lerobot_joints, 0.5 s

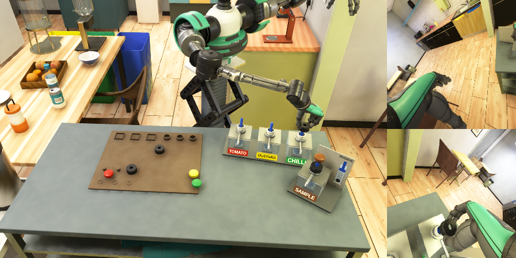R joints 94 30 -99 61 122 -57 -50, 606 -100 176, 0 -2 -100, 33 94 -1, 35, tips 14 20 124, 24 70 125, 6 70 125, -10 43 56, -22 42 51. L joints 110 86 -61 109 92 -100 22, 381 400 464, 0 0 -100, -100 0 0, 96, tips 15 12 123, 21 -106 124, 4 -106 125, -13 -107 122, -28 -104 102. Torso joints 338. Base. Camera 1083 -1080 985, -59 49 -64, 65 76 -1
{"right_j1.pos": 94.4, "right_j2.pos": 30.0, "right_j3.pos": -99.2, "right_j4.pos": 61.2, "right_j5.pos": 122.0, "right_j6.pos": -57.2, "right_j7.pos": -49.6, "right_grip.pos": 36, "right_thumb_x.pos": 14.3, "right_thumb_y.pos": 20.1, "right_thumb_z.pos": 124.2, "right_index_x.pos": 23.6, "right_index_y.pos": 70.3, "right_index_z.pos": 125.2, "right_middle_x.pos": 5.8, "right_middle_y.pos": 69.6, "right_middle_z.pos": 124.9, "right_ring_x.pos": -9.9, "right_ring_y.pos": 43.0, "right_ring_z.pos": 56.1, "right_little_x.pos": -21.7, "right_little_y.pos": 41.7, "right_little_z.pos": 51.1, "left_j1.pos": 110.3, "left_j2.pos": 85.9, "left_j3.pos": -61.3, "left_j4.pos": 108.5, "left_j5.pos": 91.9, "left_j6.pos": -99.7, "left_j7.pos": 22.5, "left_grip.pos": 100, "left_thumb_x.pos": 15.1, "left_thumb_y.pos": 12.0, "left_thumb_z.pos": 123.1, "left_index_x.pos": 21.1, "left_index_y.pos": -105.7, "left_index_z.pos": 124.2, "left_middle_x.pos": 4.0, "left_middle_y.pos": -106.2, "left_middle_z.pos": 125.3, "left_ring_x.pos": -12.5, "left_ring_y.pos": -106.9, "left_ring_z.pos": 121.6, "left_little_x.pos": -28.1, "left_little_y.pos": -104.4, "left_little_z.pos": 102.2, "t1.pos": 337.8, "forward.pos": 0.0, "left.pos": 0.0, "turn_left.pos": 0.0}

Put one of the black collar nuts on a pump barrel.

{"right_j1.pos": 93.4, "right_j2.pos": 30.2, "right_j3.pos": -98.1, "right_j4.pos": 60.3, "right_j5.pos": 123.5, "right_j6.pos": -58.0, "right_j7.pos": -50.6, "right_grip.pos": 21, "right_thumb_x.pos": 15.7, "right_thumb_y.pos": 41.1, "right_thumb_z.pos": 119.2, "right_index_x.pos": 22.9, "right_index_y.pos": 60.1, "right_index_z.pos": 123.2, "right_middle_x.pos": 5.5, "right_middle_y.pos": 60.1, "right_middle_z.pos": 121.9, "right_ring_x.pos": -10.0, "right_ring_y.pos": 43.4, "right_ring_z.pos": 56.0, "right_little_x.pos": -21.4, "right_little_y.pos": 41.7, "right_little_z.pos": 51.1, "left_j1.pos": 110.4, "left_j2.pos": 85.8, "left_j3.pos": -61.3, "left_j4.pos": 108.5, "left_j5.pos": 91.9, "left_j6.pos": -99.7, "left_j7.pos": 22.5, "left_grip.pos": 100, "left_thumb_x.pos": 15.1, "left_thumb_y.pos": 12.0, "left_thumb_z.pos": 123.1, "left_index_x.pos": 21.1, "left_index_y.pos": -105.7, "left_index_z.pos": 124.2, "left_middle_x.pos": 4.0, "left_middle_y.pos": -106.2, "left_middle_z.pos": 125.3, "left_ring_x.pos": -12.5, "left_ring_y.pos": -106.9, "left_ring_z.pos": 121.6, "left_little_x.pos": -28.1, "left_little_y.pos": -104.4, "left_little_z.pos": 102.2, "t1.pos": 337.8, "forward.pos": 0.0, "left.pos": 0.1, "turn_left.pos": 0.0}
